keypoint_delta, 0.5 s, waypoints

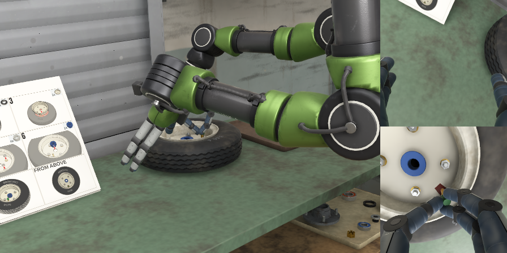R 8 408 1340, 16 99 0, 98 -16 9, 0, tips 0 -9 145, 12 8 146, -12 1 145. L -99 353 1055, -39 81 44, 52 -20 83, 126, tips 0 76 145, 12 -74 147, -12 -74 146. Base. Camera 505, -1 29 96, 100 4 0

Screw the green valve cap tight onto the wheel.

R503500510495500495492500475t500507497i500495498m500499499 L501500500499500500499499500t500500500i500500500m500500500 B500500500
